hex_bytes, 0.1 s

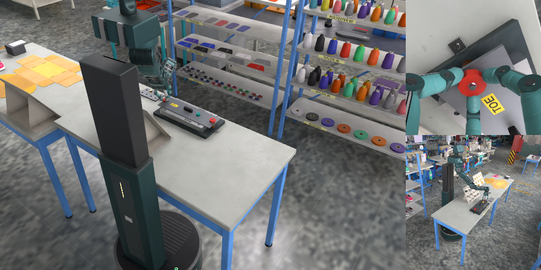R -238 1129 1786, 12 99 -2, 98 -12 -16, 29, tips 0 -23 151, 18 10 151, -22 12 152. Base. Camera 1204, -1 62 78, 100 1 0

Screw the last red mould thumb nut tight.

7F87FE7FF8057BB9FFE84800800800800800800800800800800800800
